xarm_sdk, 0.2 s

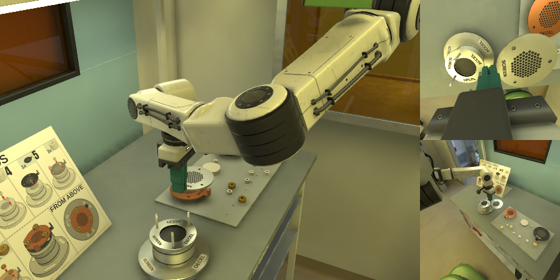R 725 92 155, 0 0 -100, -9 -100 0, 3. Base. Camera 397 835 688, 28 -85 -45, -95 -32 0
arm.set_servo_cartesian([724.7, 92.3, 155.3, 179.8, 0.2, -5.2])
arm.set_gripper_position(30)
base.move(0.0, 0.0, 0.0)

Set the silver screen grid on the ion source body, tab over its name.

arm.set_servo_cartesian([732.2, 126.8, 155.0, 179.7, 0.0, -13.5])
arm.set_gripper_position(1)
base.move(0.0, -0.1, 0.0)
